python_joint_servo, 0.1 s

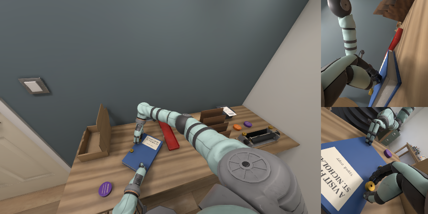R joints 58 36 -52 49 136 -107 -75, 510 -214 46, 0 1 -100, -54 84 1, 27, tips 13 19 104, 20 59 105, 6 59 105. L joints 16 8 -64 96 -36 -35 47, 354 -143 40, 63 -29 -72, -33 73 -59, 0, tips 11 -39 102, 18 -42 105, 3 -42 106. Torso joints 283. Base. Camera 109 -53 644, 62 -49 -61, -59 -81 5
right.servo_j([1.017, 0.637, -0.909, 0.848, 2.371, -1.864, -1.302])
right.gripper.move(0.027)
right.move_thumb(0.013, 0.019, 0.104)
right.move_index(0.020, 0.059, 0.105)
right.move_middle(0.006, 0.059, 0.105)
left.servo_j([0.282, 0.145, -1.121, 1.684, -0.628, -0.610, 0.820])
left.gripper.move(0.000)
left.move_thumb(0.011, -0.039, 0.102)
left.move_index(0.018, -0.042, 0.105)
left.move_middle(0.003, -0.042, 0.106)
torso.move(0.283)
base.move(0.000, 0.000, 0.000)

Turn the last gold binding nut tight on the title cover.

right.servo_j([1.018, 0.637, -0.910, 0.848, 2.370, -1.863, -1.300])
right.gripper.move(0.019)
right.move_thumb(0.013, 0.024, 0.104)
right.move_index(0.020, 0.055, 0.105)
right.move_middle(0.006, 0.056, 0.105)
left.servo_j([0.282, 0.144, -1.122, 1.674, -0.628, -0.608, 0.822])
left.move_thumb(0.013, -0.041, 0.102)
left.move_index(0.017, -0.035, 0.103)
left.move_middle(0.004, -0.037, 0.104)
